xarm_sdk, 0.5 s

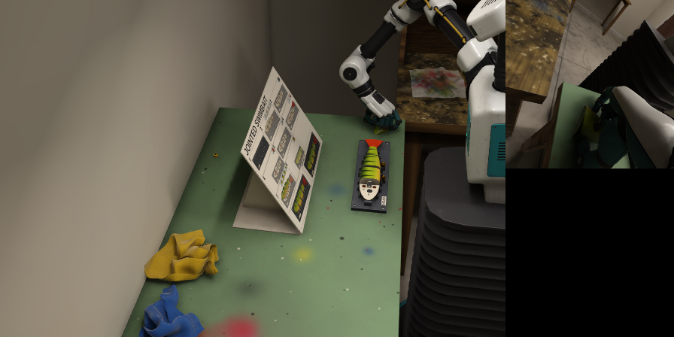R 300 -392 -1, 0 0 -100, -93 37 0, 31, tips 16 14 109, 16 78 109, 6 43 74, -10 40 66, -21 39 60. Base. Camera 306 1349 1226, 19 -76 -63, -98 -20 -5
arm.set_servo_cartesian([299.9, -391.6, -1.1, -179.9, -0.2, -111.4])
arm.set_gripper_position(277)
arm.move_thumb(15.8, 14.4, 108.9)
arm.move_index(16.2, 78.1, 108.9)
arm.move_middle(6.4, 43.3, 74.1)
arm.move_ring(-10.0, 40.2, 66.1)
arm.move_little(-21.5, 38.9, 59.7)
base.move(0.0, 0.0, 0.0)

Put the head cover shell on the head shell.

arm.set_servo_cartesian([299.1, -391.3, -2.9, -180.1, -0.2, -111.4])
arm.set_gripper_position(118)
arm.move_thumb(16.0, 26.4, 105.0)
arm.move_index(17.2, 67.8, 104.9)
arm.move_middle(6.4, 43.3, 71.1)
arm.move_ring(-10.0, 40.2, 63.1)
arm.move_little(-20.5, 38.9, 56.7)
base.move(0.0, 0.2, 0.0)
